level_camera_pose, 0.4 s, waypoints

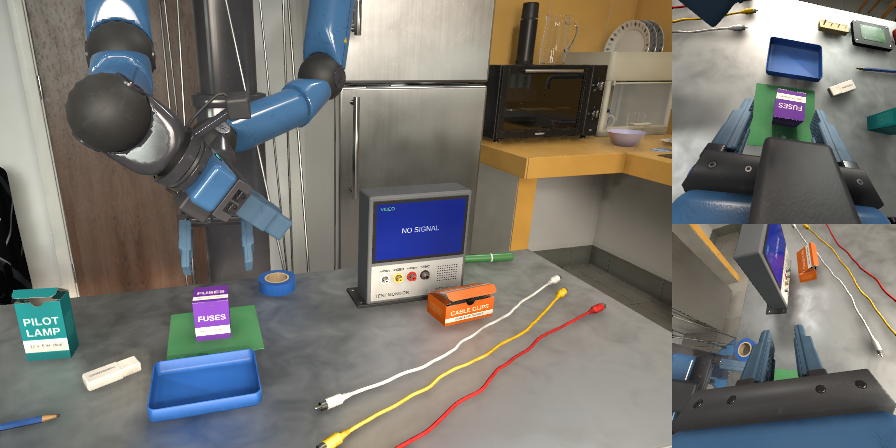R -79 193 583, 64 64 43, 45 14 -88, 27. L -166 272 634, 16 64 -75, -98 -1 -21, 74. Base. Camera 366, 0 32 95, 100 0 0
R480548396564564543545514412027 L459568408516564425402499479074 B500500500

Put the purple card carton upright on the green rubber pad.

R478540391564563543545514412027 L465559411516564425402500479074
